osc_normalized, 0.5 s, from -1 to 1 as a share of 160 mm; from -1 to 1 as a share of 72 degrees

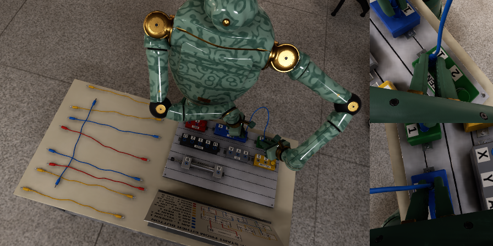R 214 224 881, -1 53 -85, 100 -1 -2, 10. L 228 328 879, -53 -46 -72, -65 76 -1, 10. Base. Camera 802 -28 2083, -43 -2 -90, -24 97 9

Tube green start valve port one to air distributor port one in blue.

[0.000, 0.001, -0.031, 0.000, 0.000, 0.000, 0.99, -0.006, -0.005, -0.031, -0.001, -0.007, 0.006, 1.00, 0.000, 0.000, 0.000]
